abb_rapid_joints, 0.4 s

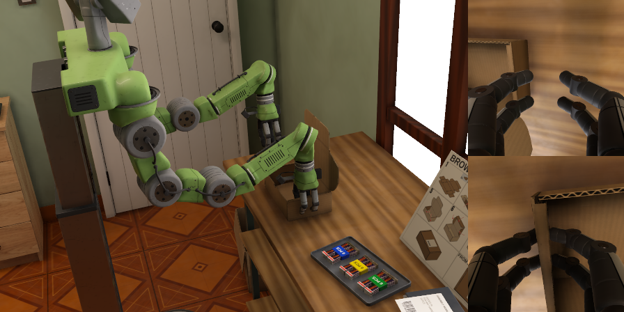R joints -10 10 46 53 54 -140 -21, 567 -113 814, 1 0 -100, 8 100 1, 4, tips 18 -11 143, 18 10 142, -18 12 142, -18 -8 142. L joints 5 4 79 29 74 -149 -31, 559 187 910, -1 -21 -98, 3 98 -21, 30, tips 19 23 146, 18 -23 147, -18 -23 147, -18 23 146. Torso joints 642. Base. Camera -16 -1577 1842, 21 86 -46, 96 -28 -8
T_ROB_R: MoveAbsJ [-9.8,10.3,45.9,53.3,54.2,-140.1,-21.4], vmax, fine, tool0;
T_ROB_R: g_MoveTo 4.3;
T_ROB_R: Set_thumb [17.9,-10.6,143.2];
T_ROB_R: Set_index [18.4,9.7,142.2];
T_ROB_R: Set_middle [-18.4,12.1,142.5];
T_ROB_R: Set_ring [-18.4,-8.1,141.8];
T_ROB_L: MoveAbsJ [5.0,4.2,78.9,29.1,73.7,-148.8,-30.8], vmax, fine, tool0;
T_ROB_L: g_MoveTo 30.4;
T_ROB_L: Set_thumb [18.5,23.1,146.5];
T_ROB_L: Set_index [18.4,-23.3,146.9];
T_ROB_L: Set_middle [-18.4,-23.3,146.9];
T_ROB_L: Set_ring [-18.4,23.3,146.4];
Set_torso [642.0];
Set_base [0.0,0.0,0.0];

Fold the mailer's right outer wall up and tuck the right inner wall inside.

T_ROB_R: MoveAbsJ [-10.2,9.6,46.4,53.6,54.3,-140.5,-20.9], vmax, fine, tool0;
T_ROB_R: g_MoveTo 0.3;
T_ROB_R: Set_thumb [17.7,-2.6,140.1];
T_ROB_R: Set_index [19.4,-2.1,137.2];
T_ROB_R: Set_middle [-17.4,-1.0,137.4];
T_ROB_R: Set_ring [-17.4,3.6,136.1];
T_ROB_L: MoveAbsJ [5.4,3.3,79.9,29.2,74.1,-149.2,-30.7], vmax, fine, tool0;
T_ROB_L: Set_thumb [18.5,22.6,146.5];
T_ROB_L: Set_index [18.4,-23.2,147.0];
T_ROB_L: Set_middle [-18.4,-23.2,147.0];
T_ROB_L: Set_ring [-18.4,23.4,146.5];
Set_base [13.6,-13.7,0.0];
